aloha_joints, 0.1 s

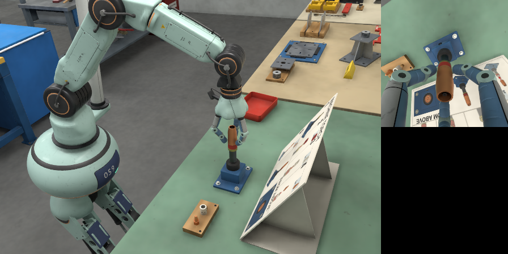R joints -6 26 87 -1 59 -24, 529 51 166, 0 0 -100, 87 50 0, 33, tips 0 -24 146, 21 12 147, -22 13 147. Torso joints 283. Base. Camera 802 -795 803, -36 75 -55, 92 38 -9
[-0.097, 0.454, 1.524, -0.015, 1.034, -0.419, 0.23, 0.000, -0.024, 0.146, 0.021, 0.012, 0.147, -0.022, 0.013, 0.147, 0.283, 0.000, 0.000, 0.000]

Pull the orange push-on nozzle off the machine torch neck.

[-0.097, 0.454, 1.524, -0.015, 1.034, -0.419, 0.18, 0.000, -0.019, 0.145, 0.015, 0.009, 0.144, -0.015, 0.009, 0.144, 0.283, 0.000, 0.000, 0.000]
